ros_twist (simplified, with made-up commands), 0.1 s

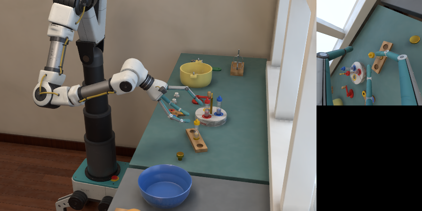R 537 -292 128, 74 20 -64, -62 -17 -76, 67, tips 0 -63 199, 25 14 200, -25 14 199. Base. Camera 814 -1703 927, -24 85 -47, 96 27 -1

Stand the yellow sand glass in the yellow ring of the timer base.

twist: {linear: {x: 0.033, y: 0.013, z: -0.033}, angular: {x: 0.00, y: 0.00, z: 0.00}}
gripper: {position: 0.068}
thumb: {thumb_x: 0.000, thumb_y: 0.000, thumb_z: 0.000}
index: {index_x: 0.000, index_y: 0.000, index_z: 0.000}
middle: {middle_x: 0.000, middle_y: 0.000, middle_z: 0.000}
cmd_vel: {linear: {x: 0.000, y: 0.000}, angular: {z: 0.00}}
